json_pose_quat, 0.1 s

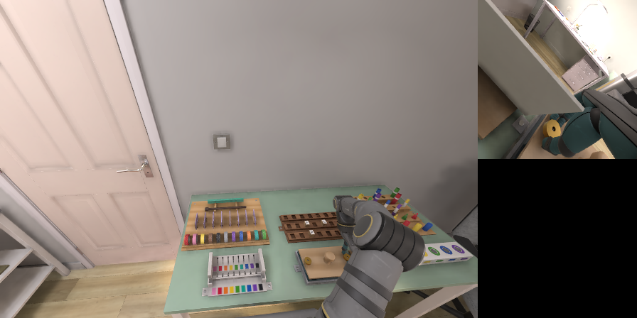R 314 -310 61, 0 0 -100, -100 -2 0, 24, tips 9 20 104, 18 57 105, 3 56 105. Base. Camera 29 150 724, 84 -8 -53, -9 -100 0
{"arm": {"position": [0.314, -0.310, 0.061], "rotation": [0.000, -0.714, 0.700, 0.001], "gripper": 0.024, "thumb": [0.009, 0.020, 0.104], "index": [0.018, 0.057, 0.105], "middle": [0.003, 0.056, 0.105]}, "base": [0.000, 0.000, 0.000]}

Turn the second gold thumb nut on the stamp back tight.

{"arm": {"rotation": [0.000, -0.817, 0.577, 0.001], "gripper": 0.032, "thumb": [0.011, 0.017, 0.104], "index": [0.018, 0.060, 0.105], "middle": [0.003, 0.061, 0.105]}}
